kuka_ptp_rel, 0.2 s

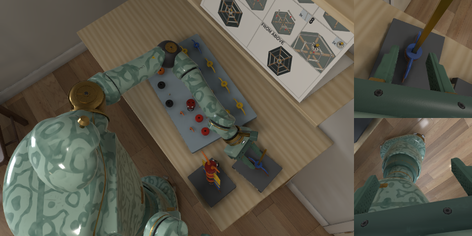R joints 117 46 -80 139 -101 116 -123, 282 -160 293, 0 0 -100, 0 -100 0, 110. L joints 81 40 -97 102 -143 41 27, 562 77 79, 52 -49 -70, -68 -73 1, 43. Torso joints 339. Base. Camera 380 -198 1187, -6 40 -92, 99 -10 -11

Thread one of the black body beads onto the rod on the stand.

R: PTP_REL {A1 -0.10, A2 0.04, A3 -0.12, A4 -0.02, A5 -0.11, A6 -0.07, A7 -0.05}
L: PTP_REL {A1 1.92, A2 8.13, A3 -1.65, A4 8.24, A5 2.03, A6 -1.23, A7 -2.22}
L: GRIP(45.1)
